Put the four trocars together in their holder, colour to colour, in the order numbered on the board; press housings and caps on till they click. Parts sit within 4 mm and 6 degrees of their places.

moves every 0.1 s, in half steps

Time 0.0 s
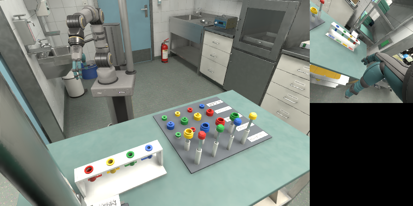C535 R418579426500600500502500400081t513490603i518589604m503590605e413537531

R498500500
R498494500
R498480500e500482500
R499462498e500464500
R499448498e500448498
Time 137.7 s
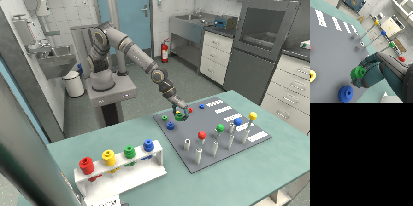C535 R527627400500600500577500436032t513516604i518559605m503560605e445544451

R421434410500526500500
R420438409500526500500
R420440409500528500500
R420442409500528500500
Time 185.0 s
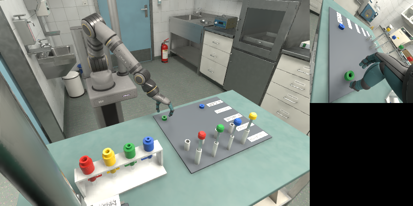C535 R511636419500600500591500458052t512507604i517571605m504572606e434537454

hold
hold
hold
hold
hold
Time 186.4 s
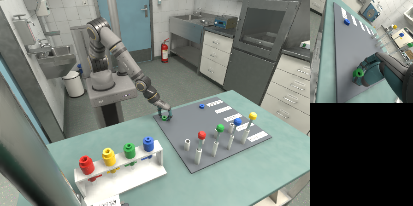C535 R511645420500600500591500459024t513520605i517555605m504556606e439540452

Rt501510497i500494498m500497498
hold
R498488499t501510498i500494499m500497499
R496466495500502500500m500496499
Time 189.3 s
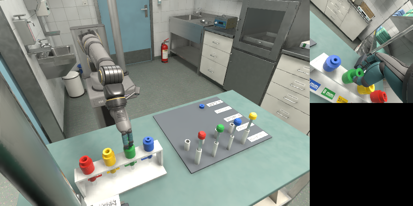C535 R477604343500600500528500404022t513521604i518555605m504556605e431550437

R503512500
R503520500t499510498i499493498m500497499
R501524498
R500520500
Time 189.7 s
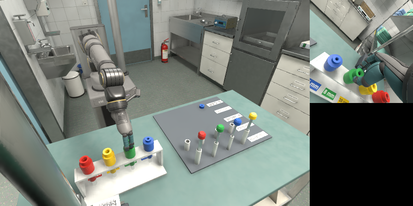C535 R477607343500600499528500404022t512521604i518554605m503556605e431551437

hold
hold
hold
R498498499t501505499i500497499m500498500
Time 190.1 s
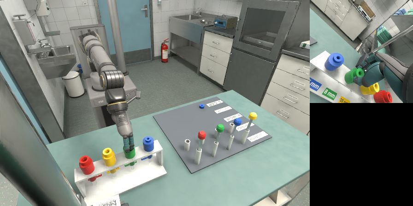C535 R477608343500600499528500404022t511521604i517554605m503556605e431551437

Rt501500500i500499500m500499500
R498496499t500499500i500501500m500501500
R500494500t500498500i500502500m500502500
R500486500501500498500t500498500i500502500m500503500
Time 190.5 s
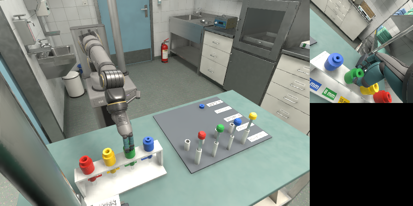C535 R477608343500600500528500404026t512519604i518556605m503558605e431551437

R499476502501500496500t500497500i500503500m500503500
R495472511502500494500i500505500m500504500
R491476520502500494500
R488486528503500495500
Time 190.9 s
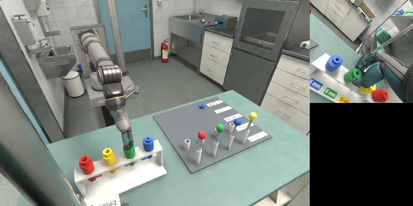C535 R477604345503600500528500404033t512517604i518561605m503562606e430549438

R488494531503500495500t501500500
R491498523
hold
hold
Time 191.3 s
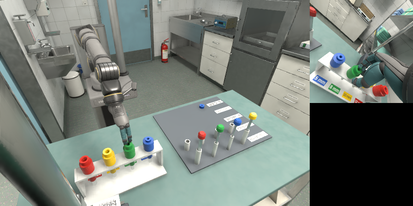C535 R476604349505600502528500404033t512517604i518562605m503562606e427545441

hold
R498504499
R498510499
R498520499
R500530500
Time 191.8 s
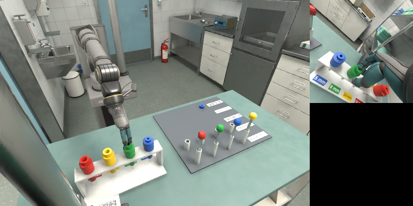C535 R476605349505600501528500404033t512517604i518562605m503561605e428545441

R499534502
R499542502
Ri500501500m500502501
R499540502
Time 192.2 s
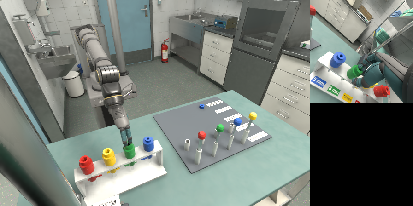C535 R476606349506600498528497404032t512517604i518561604m503561604e428545441

Rm500502502
Ri500502501m500503503
hold
Ri500502502
R499526502m501504504
R499506502i500503502
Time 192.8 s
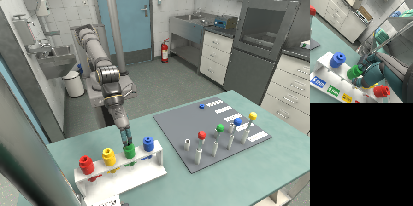C535 R476605349506600498528496404032t512517604i518561605m503561604e428545441

R499498502m501505503
R499498502i500503501m500505503
R499498502504500501500
R500500500i500499499
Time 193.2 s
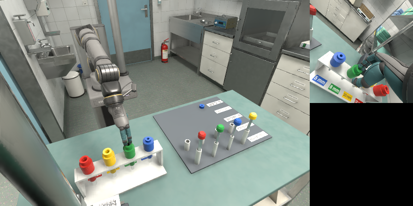C535 R475605349505600501528499404034t512517604i518564607m504563606e428545442

hold
hold
R501500498t500498500i500502499m500505500
R500494500t500492500i500507500m500511500
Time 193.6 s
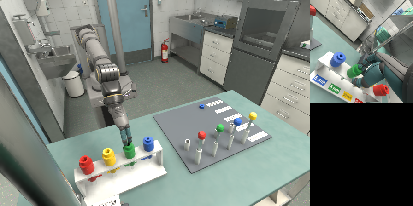C535 R475604349505600501528500404035t512516604i518563605m504564607e428545441

R502482501t500491500i500509500m500514499
R505470506m500509498
R521460522500494500500m500500499
R542458542500488500500m500496499
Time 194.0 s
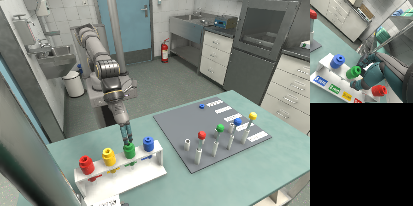C535 R476601350505600501529500404053t512508604i518571605m503576605e428544442

R564470565500482500500m500496500
R580486584500478500500
R591506596500474500500
R596518600499474502500
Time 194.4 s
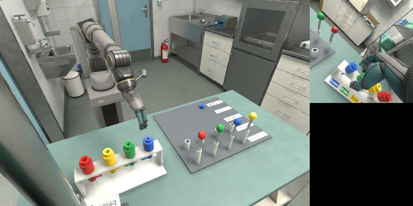C535 R489597362505600502540500408052t512507604i518571605m504572605e429539448

R596528600499472502500
R595532598500472500500e518492520
R595532598500472500500e518496515
R595532598500472500500
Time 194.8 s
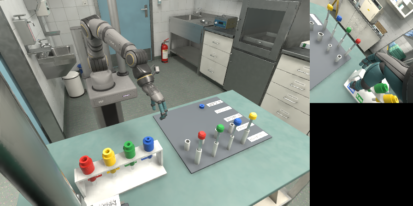C535 R505602379504600502554499416052t512507604i518571605m504572605e433537453

R595532598500472500500
R595534598500470500500
R593536597499470502500
R593538597499472502500
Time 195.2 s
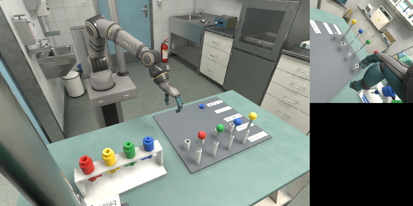C535 R521608395503600502567500426052t512507604i518571605m504572605e438538455

R593540597499472502500
R593542597499472502500
R591544596499472502500
R590544595500474500500
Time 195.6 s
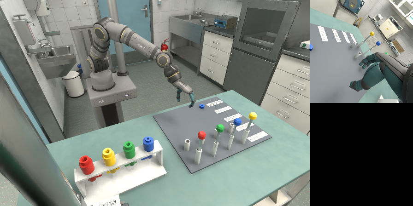C535 R536615412501600501578500437052t512507604i518571605m504572605e446541456

R590546595500474500500
R590546595500474500500
R590550595498476499500
R589554592498476499500
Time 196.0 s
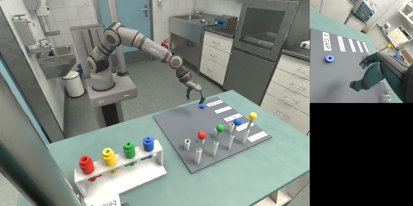C535 R552623428500600501586500450052t512507604i518571605m504572605e457548458

R582560585498478499500
R572566575500482500500
R551566556500486500500
R533558536
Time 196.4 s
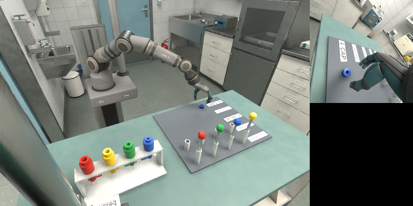C535 R564633441500600500591500460052t512507604i518571605m504572605e467558461

R517538517
R505518506
hold
hold
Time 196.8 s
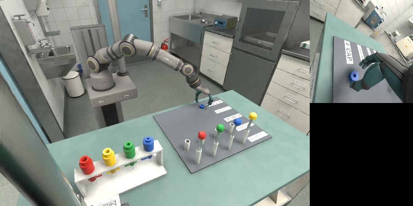C535 R567639443500600500592500461052t512507604i518571605m504572605e469562462

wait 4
R498496496
hold
hold
R498498499
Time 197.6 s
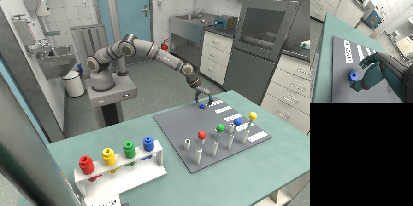C535 R567638443500600500592500461052t512507604i518571605m504572605e469561461

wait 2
R497522500t500506500i500494500m500494500
R497540500t500512500i500489500m500489500
R497544500t500512500i500488500m500488500
R497530500t500511500i500488500m500488500
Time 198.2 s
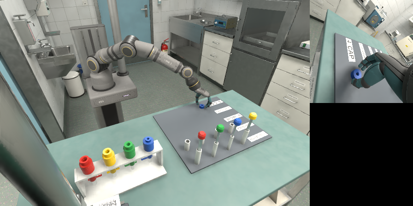C535 R566643443500600500592500461033t512517604i518562605m504562605e470563462

Rt500509500i500495500m500495500
Rt500503500i500495500m500494500
Rt500500499i500498499m500499499
R500502500t501504499i500495499m500497499
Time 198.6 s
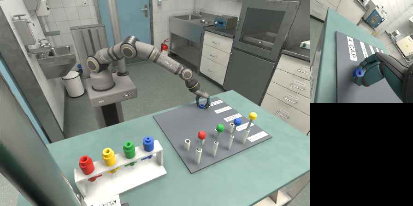C535 R566645443500600500592500461024t512520604i518556605m503556605e471564462

Rt501509497i500494498
Rt501510498
R497488498t501511498i499494499m500496499
R496468495
R484444481500502500500
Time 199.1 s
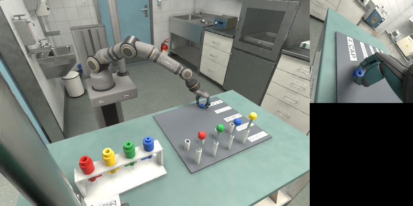C535 R566644443500600500592500461022t513522604i518556605m503556605e470563462

R467426460500508500500i500493498e461452482
R447422436500514500500e450444477
R433424418500518500500e444442475
R425432408500522500500e440446477
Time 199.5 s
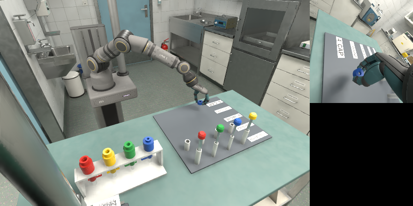C535 R560631435500600500589500455021t513521604i518555605m503555605e463555459

R422438403500522500500
R419444399500524500500
R418446398500524500500
R418446398500524500500
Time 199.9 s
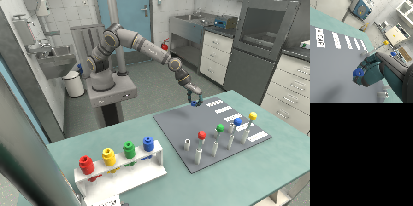C535 R547622418501600500583499444021t513521604i518555605m503555605e454547455

R419446399499526502500
R421446397499526502500
R421448397500526500500
R419448396500526500500
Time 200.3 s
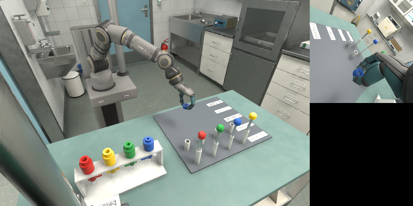C535 R533613402500600500574500432021t513521604i518555605m503555605e446543453

R420448395500526500500
R420450395500526500500
R420452395500526500500
R418454394500524500500
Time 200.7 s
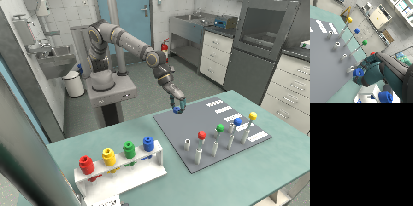C535 R520605384501600500563499422021t513521604i518555605m503555605e441542450

R417458395500524500500
R416464394500524500500
R417472392500526500500
R418486394499524502500
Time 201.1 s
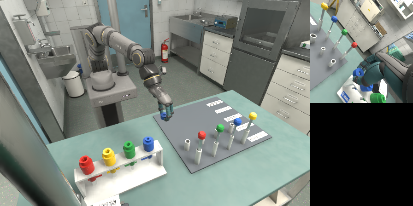C535 R507598367501600500551500414021t513521604i518555605m503555605e438545445

R422506399499524502500
R434526417499518502500
R451540441500514500500
R473538466
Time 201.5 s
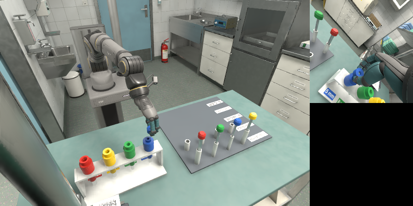C535 R495601352500600500541500409021t513521604i518555605m503555605e437551439

R487524484
hold
hold
hold
hold
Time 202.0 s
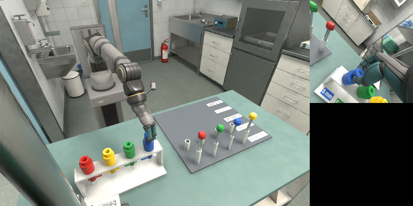C535 R494604350500600500540500408021t513521604i518555605m503555605e437553438

hold
R499500502
hold
hold
R500498500
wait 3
R496504499
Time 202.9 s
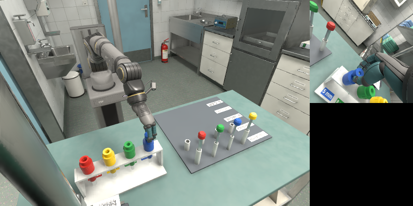C535 R494605350500600500540500408021t513521604i518555605m503555605e437552438

R494512501
R494520501
R496524502
R497520500
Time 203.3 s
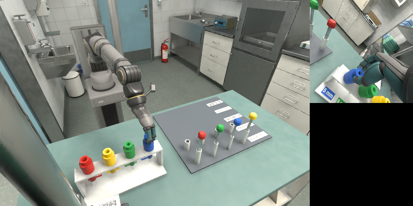C535 R494607350500600500540500408021t513521604i518555605m503555605e437552438

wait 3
R498500499t500505499i500497499m500498499
R498498499t500499500i500499500m500499500
Ri500501500m500501500
R500494500t500499500i500502500m500502500
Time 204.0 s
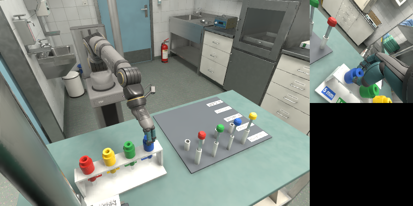C535 R493608350500600500540500408024t512520605i518556605m503556605e436552438

R500486500501500498500t500498500i500503500m500503500
R499476502501500496500t500497500i500503500m500503500
R493472510t500496500i500504500m500505500
R488474521502500494500t500498500
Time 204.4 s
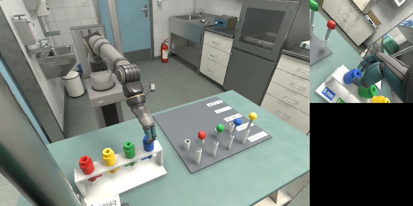C535 R493605351502600500540500408030t512517605i518560605m503560605e436551438

R485484528
R485492528503500495500
R489498522
hold
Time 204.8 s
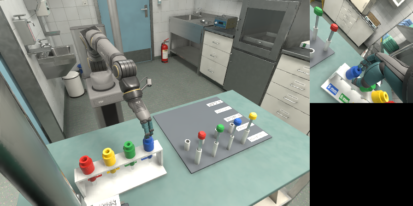C535 R491604355504600501540500408033t512516605i518561605m503562605e433546442

hold
hold
hold
R498504499
R498510499
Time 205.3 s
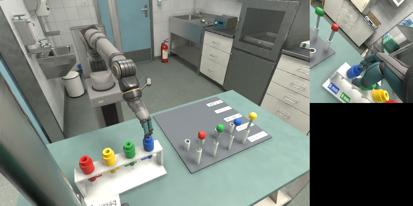C535 R491604356504600502540500408033t512516605i518561605m503562605e432546442

R498520499
R500530500
R499536502i499501500e496506492
R499542502
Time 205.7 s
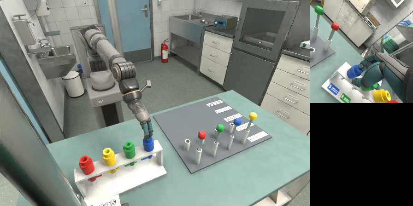C535 R491605355505600500540498408033t512516604i518561605m503561604e432546442

R499540502m501501501
Rm501501502
Ri499502501
Rm501502503
Ri499503501
hold
